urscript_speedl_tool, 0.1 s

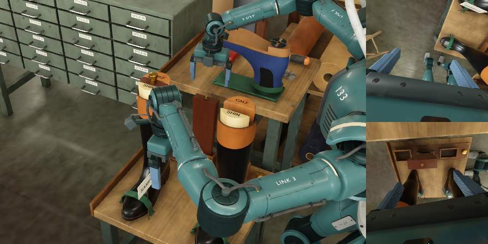R 99 906 1383, -2 100 1, 95 2 -31, 110. L -35 824 857, 0 100 0, 40 0 92, 110. Base. Camera 1801, 0 62 78, 100 -1 0

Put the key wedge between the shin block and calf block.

speedl(in_tool([0.038, -0.043, 0.074, -0.03, -0.13, 0.43]), a=5) # right
rq_move(0) # right
speedl(in_tool([0.000, 0.000, 0.000, 0.00, 0.00, 0.00]), a=5) # left
rq_move(0) # left
set_base([0.000, 0.000, 0.00])
